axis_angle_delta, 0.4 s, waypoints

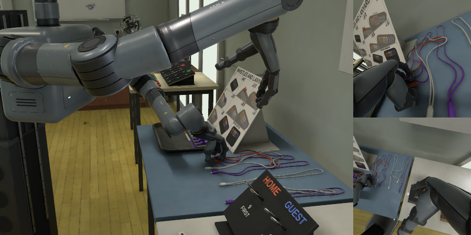R 589 -137 385, -62 24 -75, 78 15 -61, 96, tips 17 -13 122, 29 106 123, 6 107 125, -18 107 121. L 507 256 8, 7 -2 -100, -52 -86 -2, 10, tips 17 -28 108, 26 -65 109, 6 -44 74, -13 -40 67. Base. Camera 597 -975 558, -18 94 -30, 98 18 -1

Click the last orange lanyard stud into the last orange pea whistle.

right position: 0.0 0.0 0.0; rotation: -0.28 -0.70 -0.66 0.2; thumb: 0.0 0.0 0.0; index: 0.0 0.0 0.0; middle: 0.0 0.0 0.0; ring: 0.0 0.0 0.0
left position: -0.8 -0.6 -0.4; rotation: -0.83 0.55 -0.05 0.7; gripper: 1.0; thumb: 0.0 0.0 0.0; index: 0.0 0.1 0.0; middle: 0.0 0.0 0.0; ring: 0.0 0.0 0.0
base: 0.0 0.0 0.0
